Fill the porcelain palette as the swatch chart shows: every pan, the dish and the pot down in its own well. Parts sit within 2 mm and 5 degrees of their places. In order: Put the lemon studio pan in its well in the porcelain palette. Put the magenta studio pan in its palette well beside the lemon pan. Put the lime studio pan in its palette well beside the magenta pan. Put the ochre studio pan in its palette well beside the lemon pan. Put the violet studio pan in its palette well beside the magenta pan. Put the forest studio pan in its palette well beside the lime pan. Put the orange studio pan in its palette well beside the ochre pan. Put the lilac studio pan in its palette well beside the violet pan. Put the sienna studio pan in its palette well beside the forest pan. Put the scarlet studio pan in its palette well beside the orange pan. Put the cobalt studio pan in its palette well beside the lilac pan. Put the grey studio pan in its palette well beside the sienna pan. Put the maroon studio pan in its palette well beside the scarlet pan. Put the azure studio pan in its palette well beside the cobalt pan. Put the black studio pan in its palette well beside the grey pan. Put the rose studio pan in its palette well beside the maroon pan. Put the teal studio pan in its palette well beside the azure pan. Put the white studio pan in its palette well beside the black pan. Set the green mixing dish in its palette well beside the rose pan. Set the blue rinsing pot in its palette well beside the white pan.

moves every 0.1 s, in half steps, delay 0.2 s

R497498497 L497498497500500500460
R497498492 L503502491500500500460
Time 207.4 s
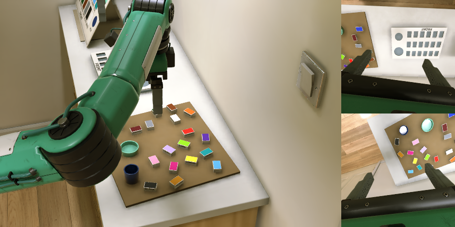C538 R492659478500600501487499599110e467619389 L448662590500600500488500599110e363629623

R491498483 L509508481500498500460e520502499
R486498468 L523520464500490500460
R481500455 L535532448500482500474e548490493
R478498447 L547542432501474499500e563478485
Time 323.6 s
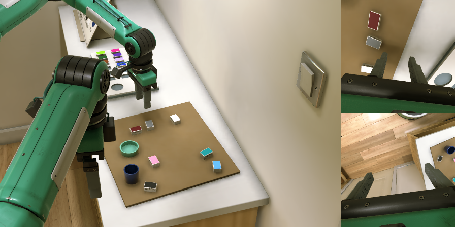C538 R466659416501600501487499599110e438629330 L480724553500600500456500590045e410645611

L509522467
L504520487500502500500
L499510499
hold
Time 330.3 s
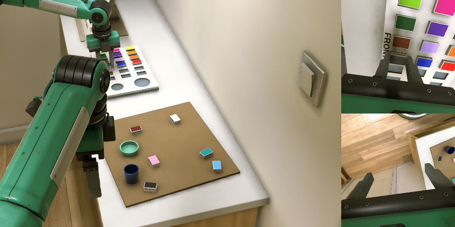C538 R466659416501600501487500599110e438629330 L442733622501600500596499529033e350657626

L499504499
hold
hold
L499500499500500500510
L499500499500500500509
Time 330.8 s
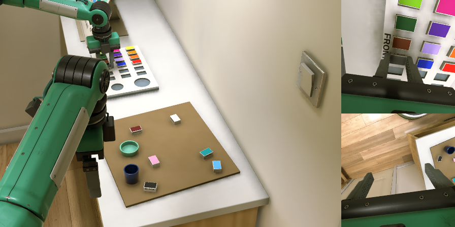C538 R466659416501600501487500599110e438629330 L442734622501600500596499529033e350657626

hold
hold
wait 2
L499482499
L500466494
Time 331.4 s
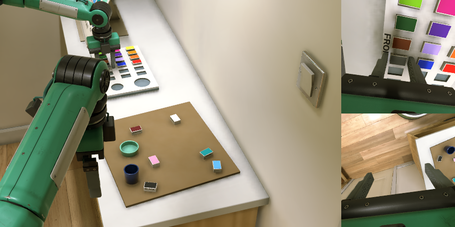C538 R466659416501600501487500599110e438629330 L442734622501600500596499529042e350657626

L509456473
L518456446
L531466414500498500500
L538478391500498500503
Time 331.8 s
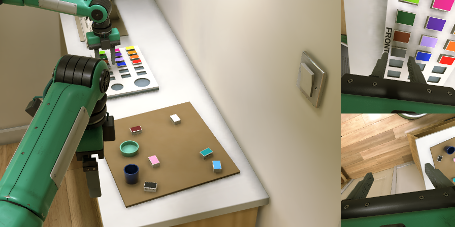C538 R465659416501600500487500599110e438629330 L444727617501600500596499529042e351656626

L545488378500498500500e581476498
L546494374500498500500e592472495
L546496371500496500500e602472490
L543498374500496500503e605474483
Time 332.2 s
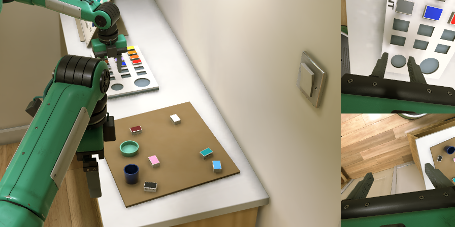C538 R466659416501600500487500599110e438629330 L451724596501600501595499531042e361654626

L546498371e612472476
L546498371499498499500e615476467
L545498372
L543498377499498499500
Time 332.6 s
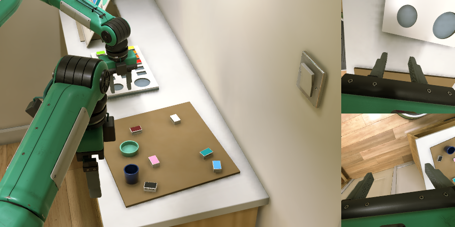C538 R466659416501600501487500599110e438629330 L461724570500600501594499533045e383648623

L540502387
L533506402499498499500e591494448
L527512421e575498455
L520516440e558502461
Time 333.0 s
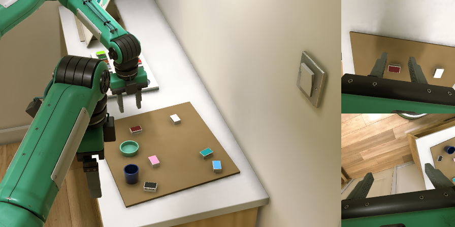C538 R466659416501600501487500599110e438629330 L470725545501600501594499534045e406645613

L510522466
L504520487
L499512499
hold
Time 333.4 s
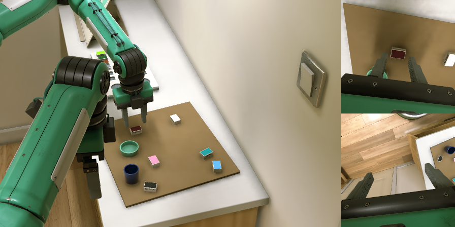C538 R466659415501600501487499599110e438629330 L473729534501600500594499535045e419646605

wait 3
L499498501
hold
L499500501
L499500501
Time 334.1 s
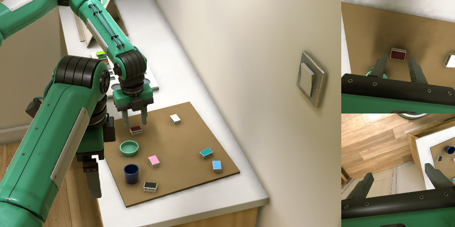C538 R466659415501600501487499599110e438629330 L473730535501600500594499535045e419646605

hold
hold
L497506500
L497514497
L499518499500498503500
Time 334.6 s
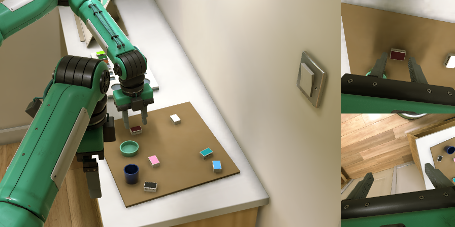C538 R466659415501600501487499599110e438629330 L473730535501600500594499535045e419646606

L499516499
L497514500500500500500
L497510500
hold
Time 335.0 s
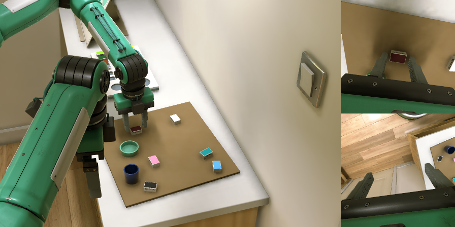C538 R466659415501600501487499599110e438629330 L473733534500600500593500536045e420648605

hold
L500498500500500500480
hold
hold
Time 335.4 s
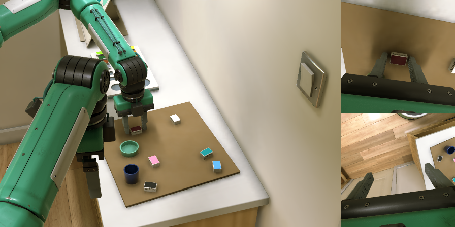C538 R466659416501600501487499599110e438629330 L473735535500600500594500535045e420649605

hold
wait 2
L497484500
L497468503
L498450517
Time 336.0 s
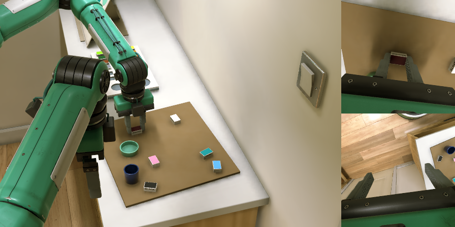C538 R466659415501600501487499599110e438629330 L473735535500600500594500535033e420649605

L496444540e467474521
L496452575500502500500e447482533
L496468608e429496544
L496484628500502500500e418504547
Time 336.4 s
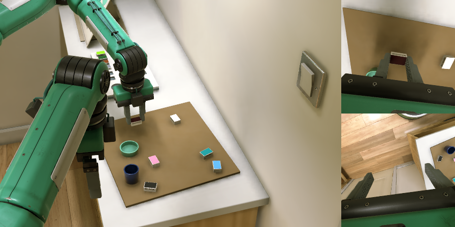C538 R466659415501600501487499599110e438629330 L473726538500600500594500535033e415645608

L495492632500502500500e422508540
L494498630500504500500e429512532
L495498635e433514528
L494498633503502500500e441514522
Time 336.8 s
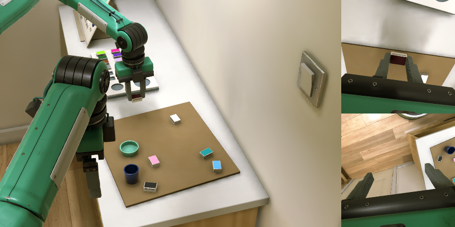C538 R466659416501600501487499599110e438629330 L473722566500600499594500533033e395646619

L495498632503502500500e452510516
L497500630e462508511
L496502625500504500500e471508508
L496506611e482508505
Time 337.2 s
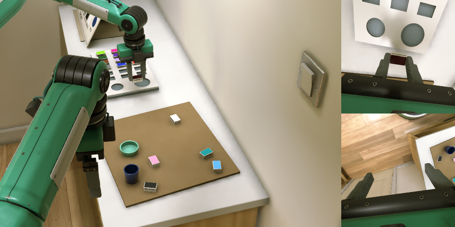C538 R466659416501600501487499599110e438629330 L472722591500600500595500532033e386648622

L495508596e489508503
L497516577e500504500
L498522555e506508500
L498524528503502500500e507508498
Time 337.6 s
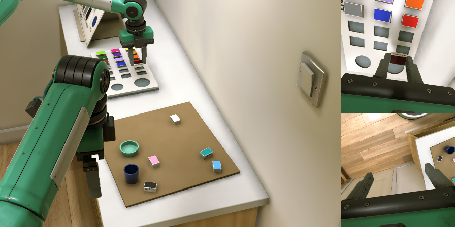C538 R466659416501600501487500599110e438629330 L472724615500600499595500530033e380649624

L497522509
L499512499501500499500
hold
hold
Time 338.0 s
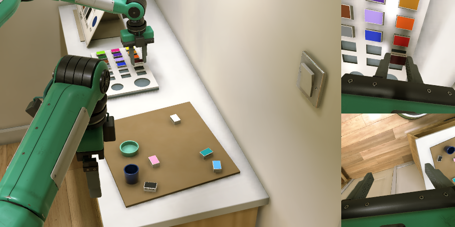C538 R466659416501600501487500599110e438629330 L472729623500600500596500529033e381651624

hold
hold
hold
L500496497
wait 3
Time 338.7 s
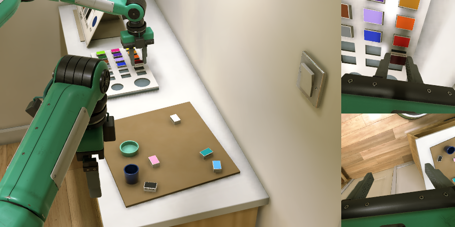C538 R466659416501600501487500599110e438629330 L472729623501600500596499529033e380651624

L497504497
L499510499
L499512499
L499508499
L499506499
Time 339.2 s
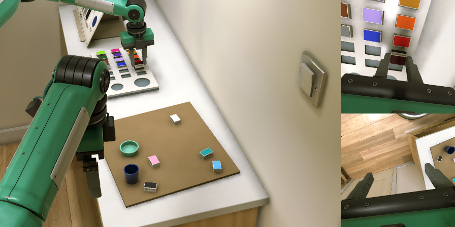C538 R466659416501600501487500599110e438629330 L472731623500600500596500529033e381651624

L499506499
L499508499
L499508499
hold
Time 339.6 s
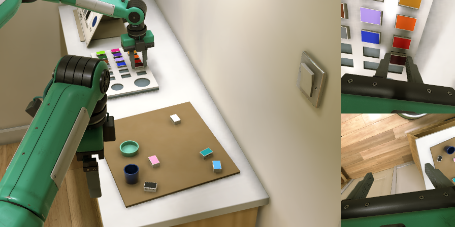C538 R466659416501600501487500599110e438629330 L472733623501600500596499529033e381652623

hold
L499500499500500500510
L499500499500500500509
hold
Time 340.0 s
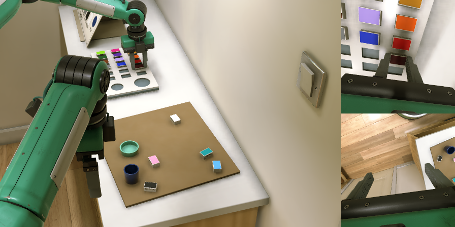C538 R466659416501600501487500599110e438629330 L472734623501600500596499529033e382652623

hold
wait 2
L499482499
L500466494
L510454471500496500500
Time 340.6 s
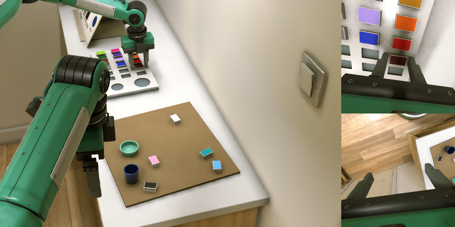C538 R466659416501600501487500599110e438629330 L472734623500600500596500529042e382652623

L525454444500488500500
L542464411500478500500e549478485
L552480388501468501503e570480478
L559490375501462501500e587480468
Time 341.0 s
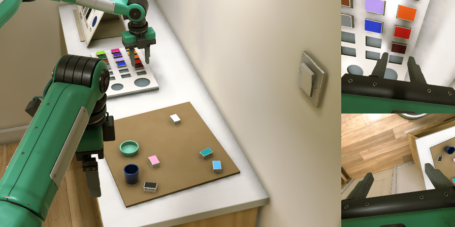C538 R465659416501600500487500599110e438629330 L474726617501600500594499533042e383650623

L557496373500460500500
L559494372499462499500
L557498373499462499500e596492450
L560498370499460499500e598488441
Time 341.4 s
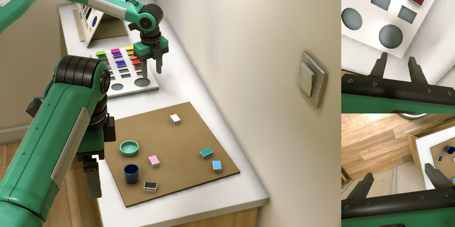C538 R466659416501600501487500599110e438629330 L486724593500600501583500556045e398646617

L560498373500460500500
L559496372500460500500
L557498373499460499500e592500421
L559498375499462499500e587500415
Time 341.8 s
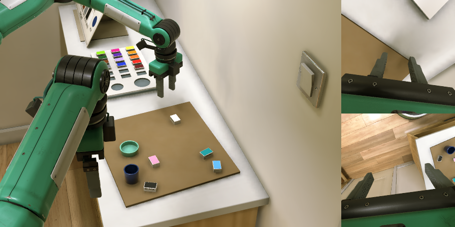C538 R466659416501600501487500599110e438629330 L499724566500600500564500577045e418644606

L559498375499462499500e583500408
L557498373501460499500
L557496373501460499500
L557498373499462499500e569514387
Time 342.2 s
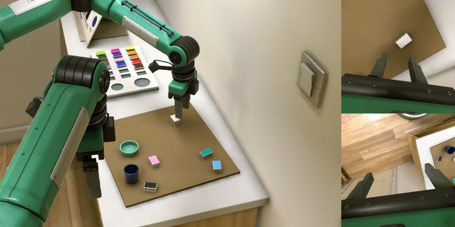C538 R466659415501600501487500599110e438629330 L511724539499600500540500592045e436644589

L556500380499462499500e558512385
L551502389500466497500
L546504401500470497500
L538510421499480499500
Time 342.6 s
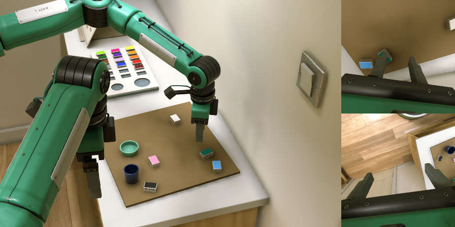C538 R466659415501600501487499599110e438629330 L524724513499600500512500599045e450646566

L527516441
L516522468501498499500
L505522488
L500512500
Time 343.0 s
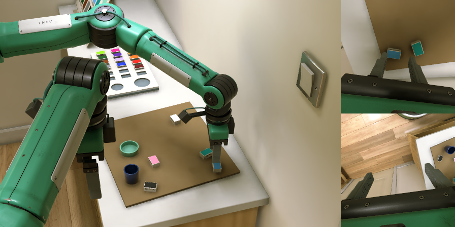C538 R466659415501600501487499599110e438629330 L532726495499600500497500600045e456651547

L497502503499500499500
hold
hold
hold
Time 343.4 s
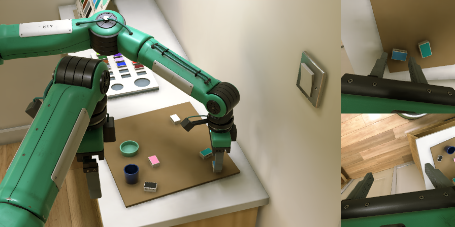C538 R466659415501600501487499599110e438629330 L533730493500600500496500600045e457653544

hold
L497498503
L497498506
hold
hold
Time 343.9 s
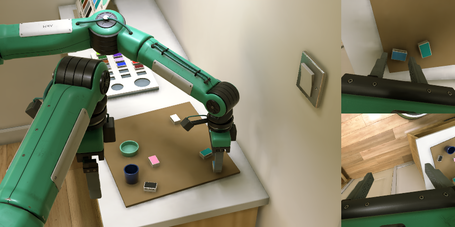C538 R466659415501600501487499599110e438629330 L533730493500600500496500600045e457653544

hold
L499508501e502506489
L499516501e501510490
L497520503e504516490
L497518503e503514491
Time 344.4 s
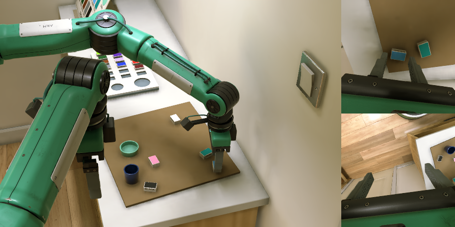C538 R466659415501600501487499599110e438629330 L533730494500600500496500600045e457653544

L499514501
L497506500
L497502500
hold
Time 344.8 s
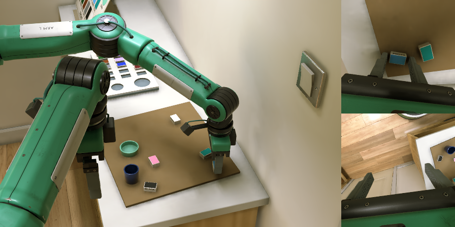C538 R466659415501600501487499599110e438629330 L533734494500600500496500600045e457655544

hold
L497498503500500500480
hold
hold
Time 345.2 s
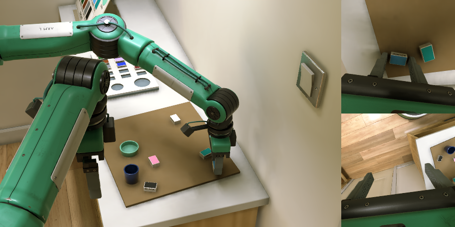C538 R466659415501600501487499599110e438629330 L533735494500600500496500600045e457656543

L497498500
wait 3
L497484503
L496466504
L489448517500502500500
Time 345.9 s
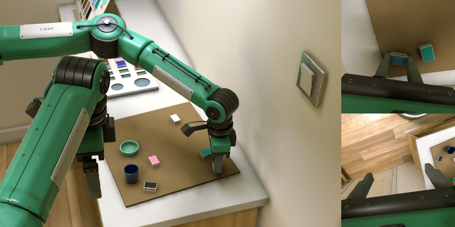C538 R466659415501600501487499599110e438629330 L533735494500600500496500600033e457656543

L476442535500506500500
L457452570500516500500e475458583
L441468596500528500500e463464608
L432482612499534501500e452480619
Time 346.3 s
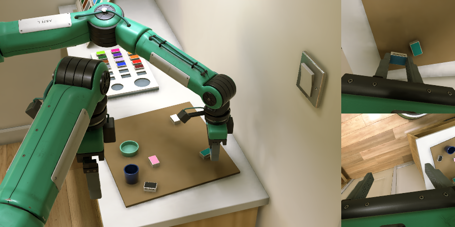C538 R466659415501600501487499599110e438629330 L530725499500600500500500600033e456650549

L429492614499536501500e446490614
L427498617499538501500e435488611
L427500617501538501500
L428498616501538501500
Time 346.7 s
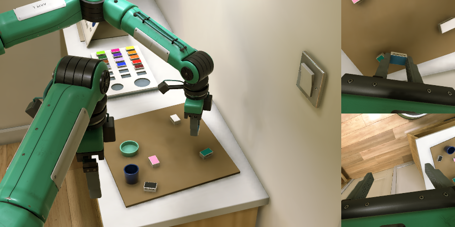C538 R466659415501600501487499599110e438629330 L517722522501600500524500597033e446644574

L427498617500538503500
L428498616499536501500e416500585
L427500617500536500500e411498578
L428500616501538501500e411504570
